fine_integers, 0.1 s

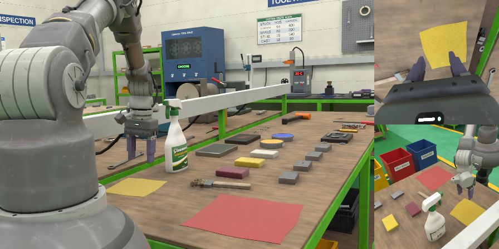R 546 259 956, -2 8 -100, -12 99 8, 59. Camera -303 -473 1213, 83 54 -14, 54 -84 -5
54618,25884,95635,1850,-31185,-1237,5902

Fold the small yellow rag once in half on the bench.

55042,32085,92589,2135,-31241,-1503,5602
